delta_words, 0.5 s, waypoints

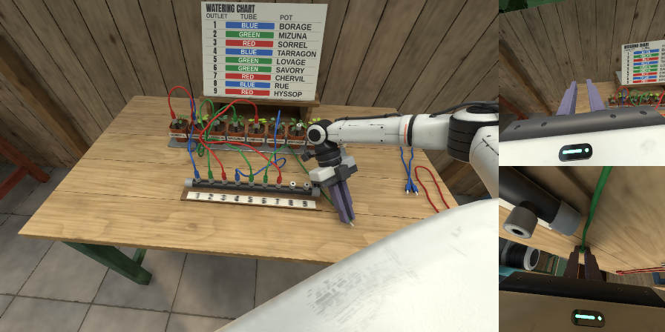R 285 553 284, 34 71 -62, 88 0 48, 13. L -464 65 400, -1 36 93, 100 0 1, 24. Base. Head -25 49. Camera 570, 0 76 65, 100 0 0

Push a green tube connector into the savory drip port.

R left 1 up 51 away 6 tipaway 3 cw 1 close 13 L right 0 B500500500
